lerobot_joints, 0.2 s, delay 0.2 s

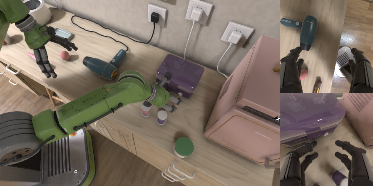R joints -15 11 48 33 159 62 -116, 721 -47 44, 62 10 -78, 37 -91 18, 47, tips 18 -32 146, 18 32 146, -18 32 146, -18 -32 146. L joints 14 -39 44 129 127 164 161, 339 180 143, 29 -25 -92, -56 -82 5, 126, tips 18 74 147, 18 -74 147, -18 -74 147, -18 74 147. Torso joints 662. Camera 533 -324 653, 11 48 -87, 97 -26 -2
{"right_j1.pos": -14.6, "right_j2.pos": 10.6, "right_j3.pos": 48.1, "right_j4.pos": 33.2, "right_j5.pos": 158.6, "right_j6.pos": 62.1, "right_j7.pos": -116.1, "right_grip.pos": 37, "right_thumb_x.pos": 18.4, "right_thumb_y.pos": -31.6, "right_thumb_z.pos": 146.5, "right_index_x.pos": 18.4, "right_index_y.pos": 31.5, "right_index_z.pos": 146.2, "right_middle_x.pos": -18.4, "right_middle_y.pos": 31.5, "right_middle_z.pos": 146.2, "right_ring_x.pos": -18.4, "right_ring_y.pos": -31.6, "right_ring_z.pos": 146.2, "left_j1.pos": 13.7, "left_j2.pos": -39.3, "left_j3.pos": 43.9, "left_j4.pos": 128.7, "left_j5.pos": 126.6, "left_j6.pos": 163.8, "left_j7.pos": 160.5, "left_grip.pos": 100, "left_thumb_x.pos": 18.4, "left_thumb_y.pos": 74.0, "left_thumb_z.pos": 146.6, "left_index_x.pos": 18.4, "left_index_y.pos": -74.1, "left_index_z.pos": 146.5, "left_middle_x.pos": -18.4, "left_middle_y.pos": -74.1, "left_middle_z.pos": 146.5, "left_ring_x.pos": -18.4, "left_ring_y.pos": 74.1, "left_ring_z.pos": 146.5, "t1.pos": 662.3}

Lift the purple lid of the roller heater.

{"right_j1.pos": -15.1, "right_j2.pos": 11.8, "right_j3.pos": 48.8, "right_j4.pos": 33.1, "right_j5.pos": 158.0, "right_j6.pos": 63.7, "right_j7.pos": -116.2, "right_grip.pos": 38, "right_thumb_x.pos": 18.4, "right_thumb_y.pos": -31.8, "right_thumb_z.pos": 147.0, "right_index_x.pos": 18.4, "right_index_y.pos": 31.8, "right_index_z.pos": 146.3, "right_middle_x.pos": -18.4, "right_middle_y.pos": 31.9, "right_middle_z.pos": 146.3, "right_ring_x.pos": -18.4, "right_ring_y.pos": -31.9, "right_ring_z.pos": 146.3, "left_j1.pos": 13.8, "left_j2.pos": -39.4, "left_j3.pos": 43.9, "left_j4.pos": 128.6, "left_j5.pos": 126.6, "left_j6.pos": 163.8, "left_j7.pos": 160.5, "left_grip.pos": 100, "left_thumb_x.pos": 18.4, "left_thumb_y.pos": 74.0, "left_thumb_z.pos": 146.6, "left_index_x.pos": 18.4, "left_index_y.pos": -74.1, "left_index_z.pos": 146.5, "left_middle_x.pos": -18.4, "left_middle_y.pos": -74.1, "left_middle_z.pos": 146.5, "left_ring_x.pos": -18.4, "left_ring_y.pos": 74.1, "left_ring_z.pos": 146.5, "t1.pos": 662.3}
